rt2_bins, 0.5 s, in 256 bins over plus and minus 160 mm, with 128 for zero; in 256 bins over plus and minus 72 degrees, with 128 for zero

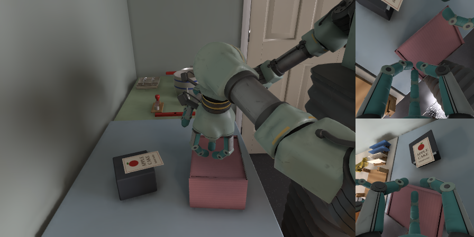R 545 -76 172, 56 49 -67, -29 -64 -71, 28, tips 0 -24 145, 18 11 145, -18 10 145. L 496 68 175, 2 -31 -95, -22 -93 30, 10, tips 0 12 146, 11 -6 146, -11 -7 146. Base. Camera 553 559 509, 4 -90 -44, -100 -2 -5

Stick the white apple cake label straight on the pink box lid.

0 162 131 120 124 112 144 186 128 128 128 128 128 128 128 128 128 131 128 128 126 131 131 233 128 129 129 130 127 129 126 127 129 128 128 128
